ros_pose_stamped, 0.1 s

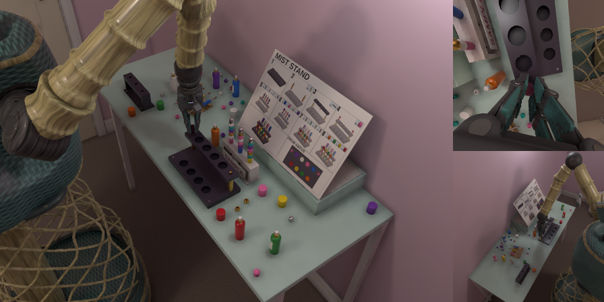R 539 -118 914, 0 -1 -100, -87 49 0, 13. Base. Camera 25 -1104 1901, 39 59 -71, 83 -55 0
pose: {position: {x: 0.5391, y: -0.1184, z: 0.9141}, orientation: {x: 0.507, y: -0.862, z: 0.003, w: 0.004}}
gripper: {position: 0.0130}
base: {forward: 0.0000, left: 0.0000, turn_left: 0.000}

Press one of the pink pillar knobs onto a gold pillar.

pose: {position: {x: 0.5389, y: -0.1174, z: 0.9102}, orientation: {x: 0.507, y: -0.862, z: 0.003, w: 0.004}}
gripper: {position: 0.0000}
base: {forward: 0.0001, left: 0.0000, turn_left: 0.000}
